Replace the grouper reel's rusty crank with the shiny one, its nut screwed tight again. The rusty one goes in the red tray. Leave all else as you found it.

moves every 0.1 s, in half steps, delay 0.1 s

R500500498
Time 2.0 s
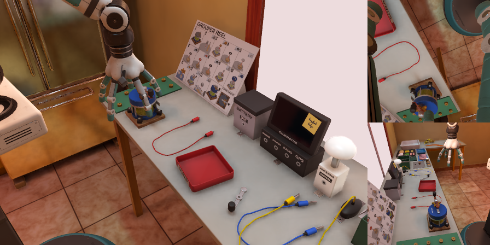C537 R455629448500600500432500574158t500410647i585472647m553573647r447573647l415472647e371511436

R500500500500502500500t500504500i496501500m498497500r502497500l504501500
R498500502500506500500t500507500i493502500m496494500r504494500l507502500
R497500507500512500500t500510500i491503500m494492500r506492500l509503500
R499502513500520500500t500510500i490503500m494492500r506492500l510503500
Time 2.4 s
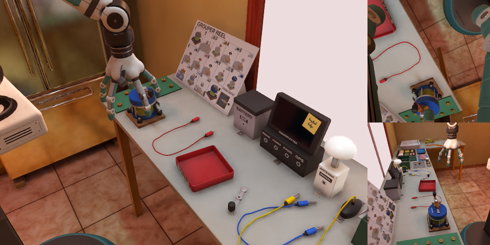C537 R455630448500600500435500576153t500416647i580474647m550568647r450568647l420474647e371511436

R499504516500530500500t500509500i490503500m494492500r506492500l510503500
R500506520500538500500t500506500i490504500m494491500r506491500l510504500
R500506527500546500500t500505500i490504500m494491500r506491500l510504500
R499508533502554500500t500505500i490504500m494491500r506491500l510504500
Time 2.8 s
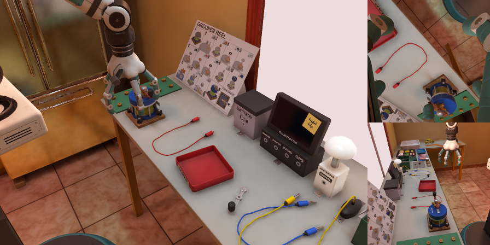C537 R455631453500600499455500590129t500426647i568478647m542558647r458558647l432478647e372511437

R498510537502562500500t500507500i490503500m493491500r507491500l510503500
R498510539500568500500t500507500i489503500m493491500r507491500l511503500
R499510543500570500500t500508500i489503500m493491500r507491500l511503500
R499512543500570500500t500508500i489503500m493491500r507491500l511503500
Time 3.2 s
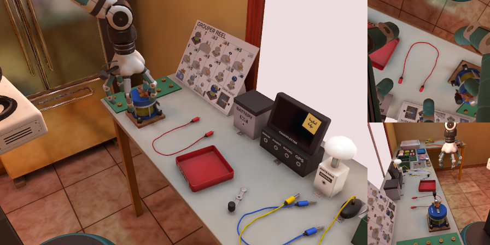C537 R455633461500600499502501600106t500434647i556482647m534547647r466547647l444482647e374511439

R499512543502570500500t500509500i489504500m493491500r507491500l511504500
R497510544502570500500t500509500i489504500m493491500r507491500l511504500
R497510544500570500500t500509500i489504500m493490500r507490500l511504500
R497512544500568500500t500510500i489504500m493490500r507490500l511504500
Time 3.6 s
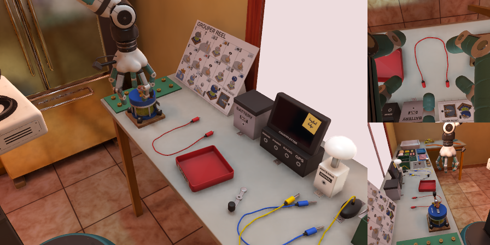C537 R454636471500600500553500585081t500445647i543486647m527537647r473537647l457486647e378512442

R499512543502568500500t500510500i488504500m493490500r507490500l512504500
R499510543502570500500t500511500i488504500m493490500r507490500l512504500
R497512542502570500500t500511499i494502499m496495499r504495499l506502499
R499512543502570500500t500511499i494502499m496495499r504495499l506502499
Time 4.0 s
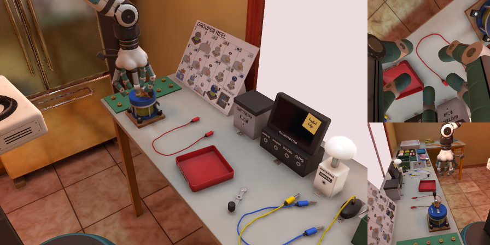C537 R454639482500600500588500547054t500458647i530491647m518526647r482526647l470491647e381514446

R499510543500570500500t500511500
R497512542500570500500t500508500i499500500m500499500r500499500l501500500
R497512542502570500500t500508497i486504494m491488494r509488494l514504494
R499510543502570500500t500501500i499500500m500499500r500499500l501500500
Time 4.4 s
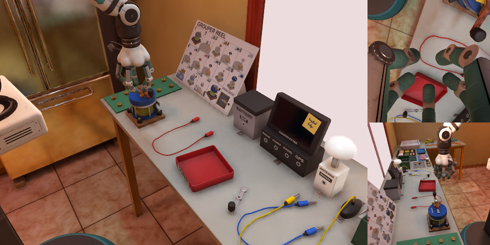C537 R454641490500600499600500502042t500469647i526492646m516522646r484522646l474492646e385515450

R499510543502570500500t500503501
R499512541502570500500t500508497i492503496m495493496r505493496l508503496
R497512542500570500500t500520490i475508485m485479485r515479485l525508485
R497512542500570500500t500501500i501500501m500501501r500501501l499500501
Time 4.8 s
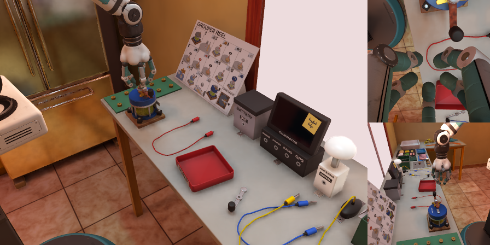C537 R454644500500600500587500451032t500474646i522493645m514519645r486519645l478493645e388518455

R499512541502570500500t500493504i512496506m507510506r493510506l488496506
R499512541502570500500t500489506
R499512543502570500500
R499514541500570500500
